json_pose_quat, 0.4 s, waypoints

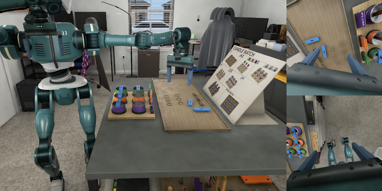R 416 1 275, 0 0 -100, 0 -100 0, 110. L 521 559 135, 0 1 -100, -76 -65 -1, 88. Base. Camera 1312 128 430, -88 28 -38, 31 95 0
{"right": {"position": [0.416, 0.001, 0.275], "rotation": [0.001, -1.000, 0.000, 0.000], "gripper": 0.110}, "left": {"position": [0.521, 0.559, 0.135], "rotation": [0.007, -0.909, 0.416, 0.003], "gripper": 0.088}, "base": [0.000, 0.000, 0.000]}

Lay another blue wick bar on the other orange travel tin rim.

{"left": {"position": [0.522, 0.559, 0.135]}, "base": [0.021, -0.011, 0.027]}
